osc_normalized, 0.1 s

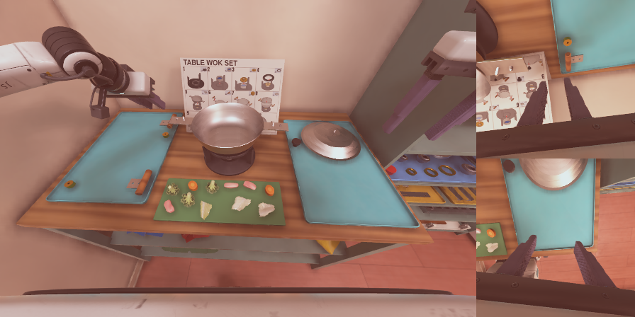R 419 -380 268, 0 0 -100, -27 -96 0, 74. L 633 279 198, 64 -3 -77, 4 100 -1, 33. Base. Head 0 50. Camera 147 0 494, 64 0 -77, 0 -100 0

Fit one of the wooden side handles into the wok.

[0.000, 0.000, 0.000, 0.000, 0.000, 0.000, -0.15, 0.134, 0.089, -0.054, 0.000, 0.000, 0.000, 0.48, 0.000, 0.000, 0.000, 0.000, 0.000]
